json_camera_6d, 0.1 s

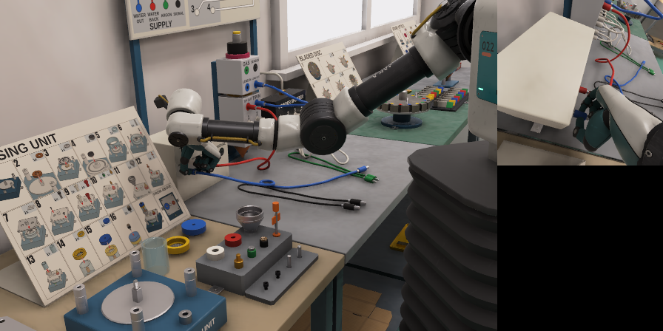R -145 27 1337, -30 88 37, 65 -9 76, 1, tips 17 35 105, 19 58 107, 6 45 63, -10 43 56, -22 42 51. Base. Camera 548, -4 -94 -34
{"arm": {"position": [-0.145, 0.027, 1.337], "rotation": [-0.700, -0.466, 0.541, 0.647, -0.092, 0.757], "gripper": 0.001, "thumb": [0.017, 0.035, 0.105], "index": [0.019, 0.058, 0.107], "middle": [0.006, 0.045, 0.063], "ring": [-0.010, 0.043, 0.056], "little": [-0.022, 0.042, 0.051]}, "base": [0.000, 0.000, 0.000]}

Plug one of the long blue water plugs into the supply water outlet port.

{"arm": {"position": [-0.144, 0.026, 1.339], "rotation": [-0.699, -0.466, 0.542, 0.648, -0.093, 0.756], "gripper": 0.000, "thumb": [0.022, 0.056, 0.092], "index": [0.023, 0.036, 0.092], "middle": [0.007, 0.045, 0.063], "ring": [-0.010, 0.043, 0.056], "little": [-0.022, 0.042, 0.051]}, "base": [0.000, 0.000, 0.000]}
